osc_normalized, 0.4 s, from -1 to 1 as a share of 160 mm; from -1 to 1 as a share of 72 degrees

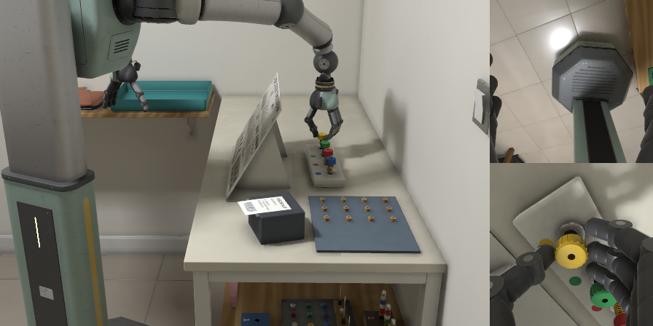R 607 -481 80, 0 0 -100, -2 -100 0, 27, tips 0 -23 145, 23 21 146, 0 21 147, -23 20 147. L 454 171 137, 0 0 -100, 0 -100 0, 126, tips 0 76 145, 23 -74 147, 0 -74 147, -23 -74 147. Base. Camera -1171 -1075 721, 83 41 -37, 44 -90 -1

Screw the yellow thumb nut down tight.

[0.002, 0.007, -0.005, 0.001, 0.000, -0.165, 0.83, 0.000, 0.041, -0.008, 0.000, -0.018, -0.003, 0.000, -0.034, -0.004, 0.000, -0.013, -0.007, 0.000, 0.000, 0.000, 0.000, 0.000, 0.000, -1.00, 0.000, 0.000, 0.000, 0.000, 0.000, 0.000, 0.000, 0.000, 0.000, 0.000, 0.000, 0.000, 0.000, 0.000, 0.000]
